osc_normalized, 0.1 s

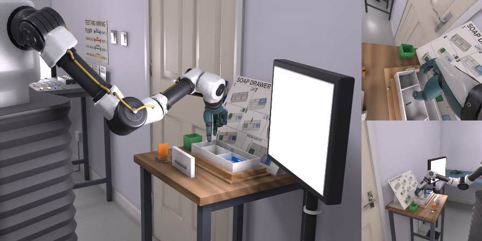R 538 -381 95, 1 1 -100, 88 47 1, 62, tips 15 8 124, 23 85 126, 6 85 126, -10 40 66, -21 39 60. Base. Camera -757 -1321 543, 75 62 -24, 64 -77 0

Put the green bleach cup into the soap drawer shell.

[0.064, 0.132, 0.001, 0.005, -0.004, 0.183, -0.28, 0.000, 0.000, 0.000, 0.000, 0.000, 0.000, 0.000, 0.000, 0.000, 0.000, 0.000, 0.000, 0.000, 0.000, 0.000, 0.000, 0.000, 0.000]
